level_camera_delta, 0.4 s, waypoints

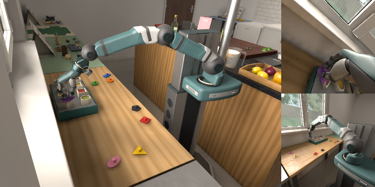R -324 500 854, -1 100 -2, -98 -2 -22, 8, tips 15 35 125, 24 58 125, 7 58 125. Base. Camera 643, 3 48 88, 100 -5 0

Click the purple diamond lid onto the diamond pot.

R471526538500506501492t502507498i500496499m500496498 B500500500
